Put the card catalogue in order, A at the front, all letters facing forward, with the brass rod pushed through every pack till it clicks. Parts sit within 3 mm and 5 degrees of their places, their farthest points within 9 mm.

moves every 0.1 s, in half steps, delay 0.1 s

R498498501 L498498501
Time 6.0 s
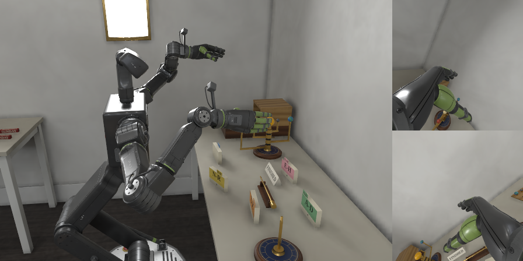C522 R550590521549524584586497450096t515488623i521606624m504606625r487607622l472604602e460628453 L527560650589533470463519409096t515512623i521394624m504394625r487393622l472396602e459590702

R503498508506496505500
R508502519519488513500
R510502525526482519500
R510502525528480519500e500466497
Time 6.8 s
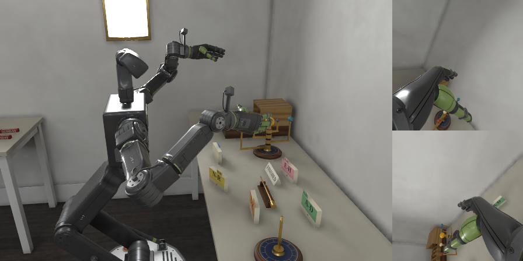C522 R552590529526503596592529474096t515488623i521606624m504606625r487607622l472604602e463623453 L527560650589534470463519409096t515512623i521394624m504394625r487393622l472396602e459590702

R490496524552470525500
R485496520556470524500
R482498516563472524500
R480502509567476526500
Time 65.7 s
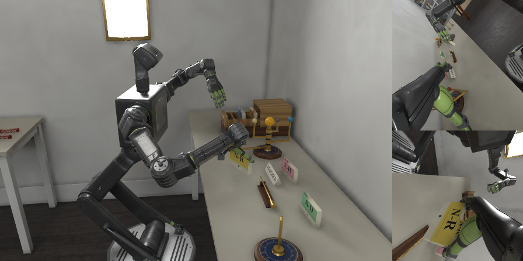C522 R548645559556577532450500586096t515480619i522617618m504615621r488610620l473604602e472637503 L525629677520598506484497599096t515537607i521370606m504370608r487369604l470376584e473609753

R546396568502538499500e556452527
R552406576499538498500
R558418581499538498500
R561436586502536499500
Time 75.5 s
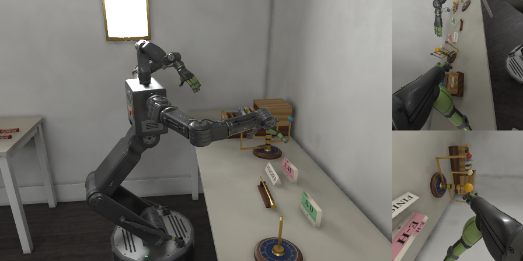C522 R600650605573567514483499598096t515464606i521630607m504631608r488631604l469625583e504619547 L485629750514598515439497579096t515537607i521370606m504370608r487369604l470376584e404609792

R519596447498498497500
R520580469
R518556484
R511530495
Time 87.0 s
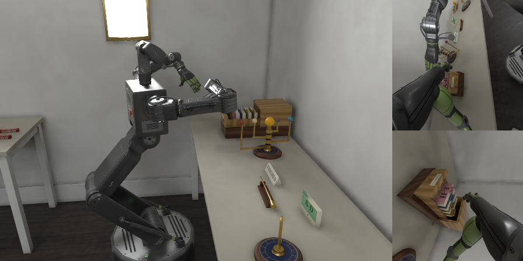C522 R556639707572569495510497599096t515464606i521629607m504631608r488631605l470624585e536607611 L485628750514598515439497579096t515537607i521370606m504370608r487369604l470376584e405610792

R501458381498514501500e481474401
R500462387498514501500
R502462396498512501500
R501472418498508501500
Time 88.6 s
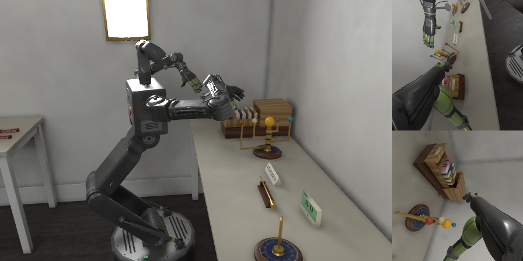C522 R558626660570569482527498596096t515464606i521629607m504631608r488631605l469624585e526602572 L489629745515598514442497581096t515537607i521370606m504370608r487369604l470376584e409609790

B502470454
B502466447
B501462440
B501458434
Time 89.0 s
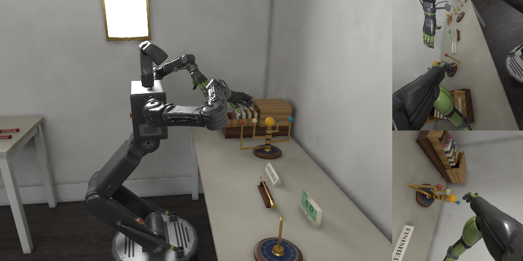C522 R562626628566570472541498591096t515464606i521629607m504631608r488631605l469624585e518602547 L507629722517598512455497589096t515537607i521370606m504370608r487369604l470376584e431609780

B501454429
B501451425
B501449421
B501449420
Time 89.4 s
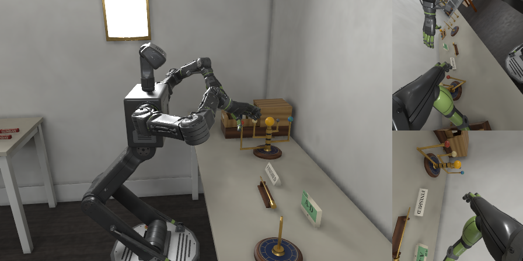C522 R558626580558570458560498580096t515464606i521629607m504631608r488631605l469624585e498602512 L525629684519598508475497597096t515537607i521370606m504370608r487369604l470376584e463609758

B501449420
B500449421
B500450422
B501453425
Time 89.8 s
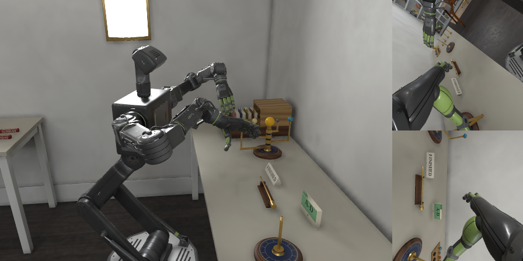C522 R542626529547570446577498563096t515464606i521629607m504631608r488631605l469624585e468602479 L535629638520598503500497600096t515537607i521370606m504370608r487369604l470376584e493609725

B501456430
B501459435
B502462442
B502467448
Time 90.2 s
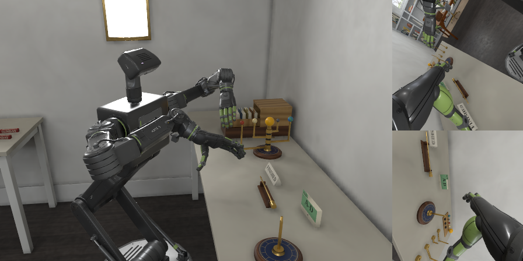C522 R519626490534570437589497546096t515464606i521629607m504631608r488631605l469624585e434602456 L535628598521598499521497598096t515537607i521370606m504370608r487369604l470376584e512609691

B501472456
B501478465
B501483475
B501489484
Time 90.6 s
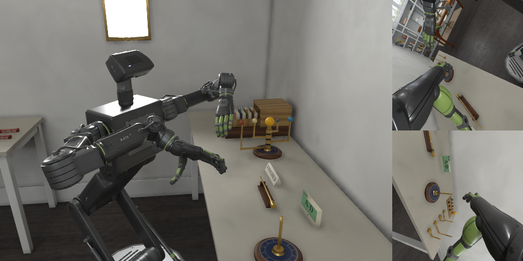C522 R501626469526570433594497534096t515464606i521629607m504631608r488631605l469624585e411602445 L530628575520598497533496594096t515537607i521370606m504370608r487369604l470376584e520609667

B500496493
hold
hold
hold
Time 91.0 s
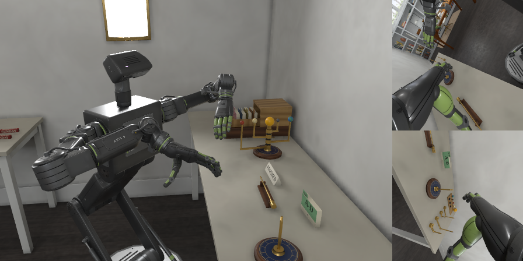C522 R498626467525570433595497532096t515464606i521629607m504631608r488631605l469624585e405602443 L529628572520598496534497594096t515537607i521370606m504370608r487369604l470376584e521609662

hold
hold
L512506486
L532514472498498497500
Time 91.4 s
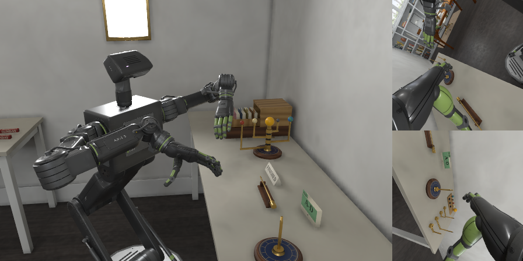C522 R498626467525570433595497532096t515464606i521629607m504631608r488631605l469624585e406602443 L530629571520598496534497594096t515537607i521370606m504370608r487369604l470376584e521609662

L554526455496492491500
L571536442496486483500
L582542432494484477500
L585542427491482474500
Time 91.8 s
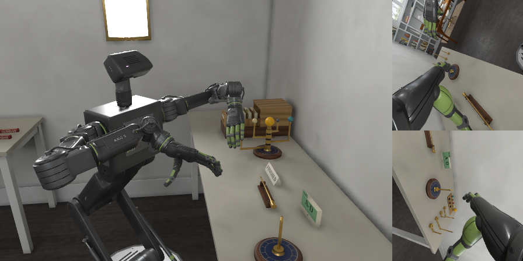C522 R498626467525570433595497532096t515464606i521629607m504631608r488631605l469624585e406602443 L544636561528596495527497596096t515537607i521370606m504370608r487369604l470376584e526609657

L586544424490480473500e533502450
L586544424492480471500e533498442
L587544426493480473500
L587544426495480472500
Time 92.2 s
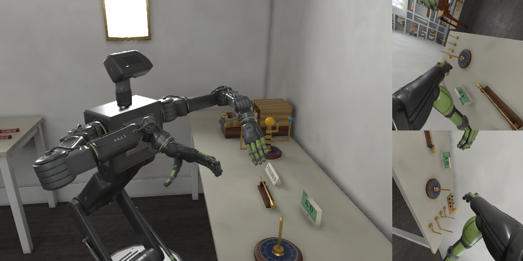C522 R498627467525570433595498532096t515464606i521629607m504631608r488631605l469624585e406602443 L564646545547588497512497599096t515537607i521370606m504370608r487369604l470376584e534609645

L586544424495480472500
L588546423496480471500
L588546423497480472500
L586546424497482472500
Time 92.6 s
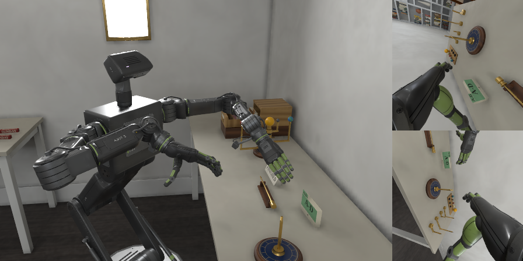C522 R498626467525570433595497532096t515464606i521629607m504631608r488631605l469624585e406602443 L585656529563577503497498600096t515537607i521370606m504370608r487369604l470376584e541613628

L581548435500484476500e509532403
L573548448501488480500e501530418
L556544468498492487500e499526440
L537538486e497524465
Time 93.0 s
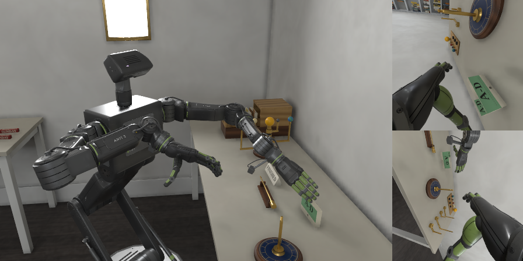C522 R498626467525570433595497532096t515464606i521629607m504631608r488631605l469624585e405601443 L603666516573567511485499599096t515537607i521370606m504370608r487369604l470376584e543620608

L520522498
L508504501
hold
hold
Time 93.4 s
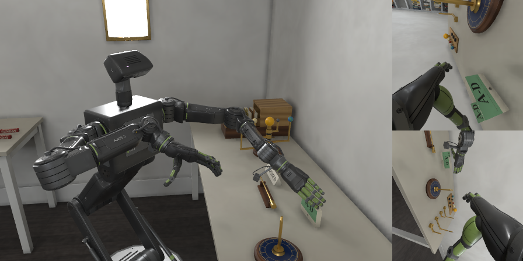C522 R498626467525570433595497532096t515464606i521629607m504631608r488631605l469624585e405601443 L607671515574566511485500599096t515537607i521370606m504370608r487369604l470376584e543623603

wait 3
L500496503
hold
hold
L498498501
hold
L500500503t500496504i500505505m500505505r500506505l502505506
L499510508502500499500t500495505
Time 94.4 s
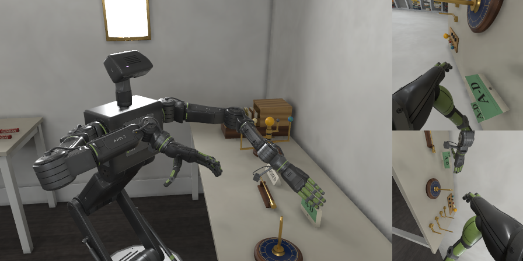C522 R498626467525570433595497532096t515464606i521629607m504631608r488631605l469624585e405602443 L607671515574566511485500599096t515537607i521370607m504370608r487369605l470376585e543623603

L502522516502498499500m500505504r500506505l502505505
L506530518502498499500t500496503i500505504m500506504r500505504l501505505
L513534518502498499500t500497502i500505504m500506504r500505504l501504504
L516536513t500497502i500505504m500505504r500505504
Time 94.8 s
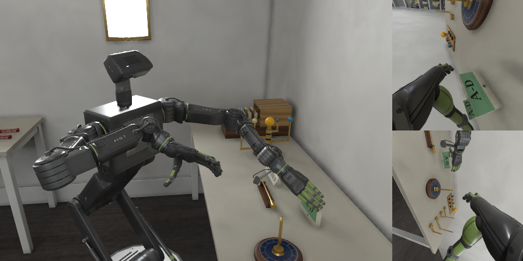C522 R498626467525570433595497532096t515464606i521629607m504631608r488631605l469624585e405602443 L608676518575565513484499599096t515531612i521377613m504377614r488377611l472383592e543625604

L515532507t500497502i500505504m500504504r500505504l500505504
L512524504t500497502i500505504m500504504r500505504l500505504
L510518503t500497502i500502501m500505504r500506504l500505504
Lt500496502i500500499m500506503r500506504l500505504
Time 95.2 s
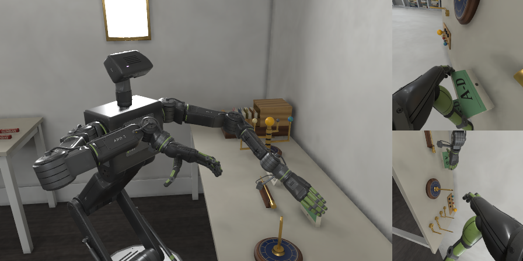C522 R498626467525570433595497532096t515464606i521629607m504631608r488631605l469624585e405602443 L612683520575565513483499599096t515527615i521382617m504382619r488383616l472389597e542629603

L501500502t500495503m500507504r500506503l500505503
Li500502501m500502500l500502501
Lt500492503i500507504m500504500
Lt500486505i500510505m500506500
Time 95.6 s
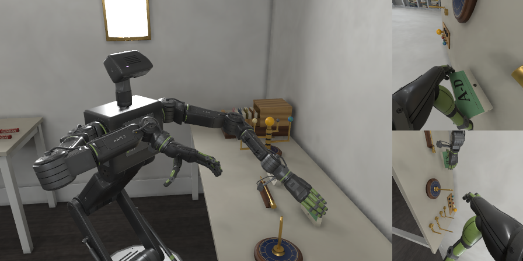C522 R498626467525570433595497532096t515464606i521629607m504631608r488631605l469624585e405602443 L612684520575565513483499599096t515523617i521383617m504385621r488390620l472393600e542630603

Lt500485505i500510504m500508502
Lt500485505i500512505m500511503r500502501l500502502
hold
hold
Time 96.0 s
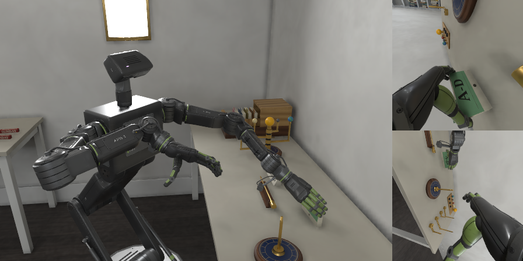C522 R498626467525570433595497532096t515464606i521629607m504631608r488631605l469624585e405602443 L612684520575565513483499599096t515520618i521385618m504385621r488391620l472393600e542630603

Lt499485504
L498494501
L497476502
L496450505t498487503m501512502
L498416514499504498500
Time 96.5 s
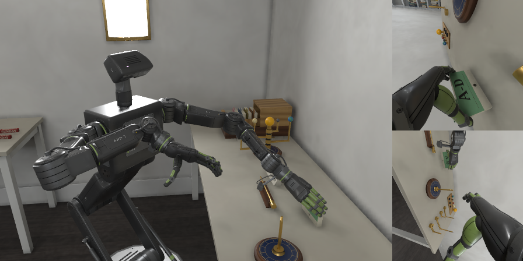C522 R498626467525570433595497532096t515464606i521629607m504631608r488631605l469624585e405602443 L612683520575565513483499599096t516519619i521384618m504385621r488392621l472395602e542629603

L496392522500508500500e508440539
L496378532500516500500t497489503i499513505e504430554
L496374540500526500500
L497374544500530500500
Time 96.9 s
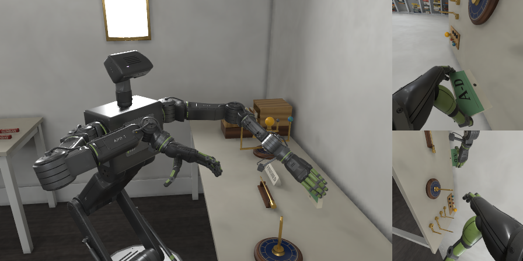C522 R498626467525570433595497532096t515464606i521629607m504631608r488631605l469624585e405601443 L612661524576565508490499600096t516519619i522384618m504385621r488392621l472395602e543617612

L495376548500530500500
L495376552501528502500
L497382558500528503500
L496392564498528501500t496489503m501513503
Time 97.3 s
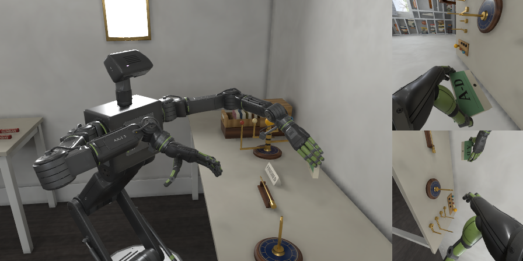C522 R498626467525570433595497532096t515464606i521629607m504631608r488631605l469624585e405601443 L611635534575565491512499599096t516519619i522384619m504385621r488392621l472395602e541606626

L494410568500526500500
L495440562500520500500
L497466551500514500500
L498486531
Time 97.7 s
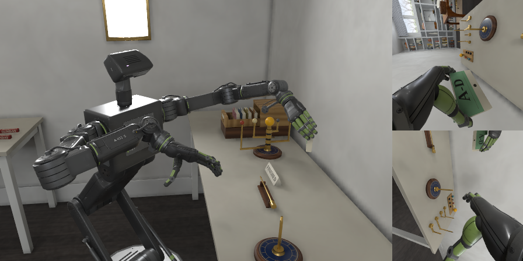C522 R498626467525570433595497532096t515464606i521629607m504631608r488631605l469624585e405601443 L610616547572565477531500595096t515520619i522384619m505385622r488392621l472395602e538604634

L498494511501502502500
hold
L497496500500500500500
Lt498489503
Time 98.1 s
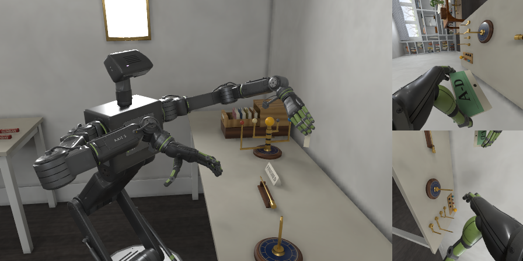C522 R498626467525570433595498532096t515464606i521629607m504631608r488631605l469624585e405601443 L610615551571566474534500594096t515520619i522384619m505385622r488392621l472395602e538604636

hold
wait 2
L494496499
Lt499490503m500513503
hold
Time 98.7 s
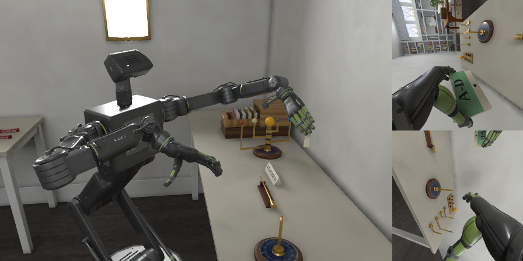C522 R498626467525570433595497532096t515464606i521629607m504631608r488631605l469624585e405601443 L610615551571566474534500594096t515520619i522384619m505385622r488392621l472395602e538604636

hold
B500501503
B499504511
L497498500 B497507522
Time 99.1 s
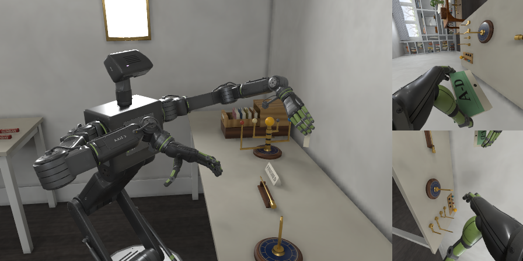C522 R499626467525570433595497533096t515464606i521629607m504631608r488631605l469624585e406601443 L610615552571566475534500594096t516520619i522385619m504385622r488392621l472395602e537604637

B495510534
B493514544
B492517554
B491519562
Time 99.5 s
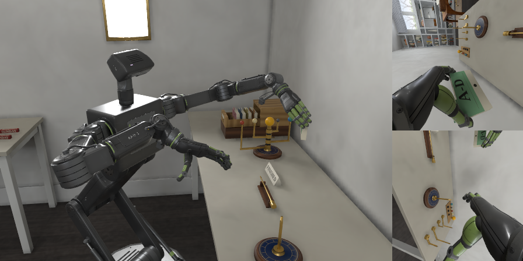C522 R509627479531570436591497541096t515464606i521629607m504631608r488631605l469624585e419601447 L612615574573566482525499597096t516520619i522385619m504385622r488392621l472395602e532604652

B490521568
B489523572
B489523576
Lt497490502i498513504m501513502 B489523577
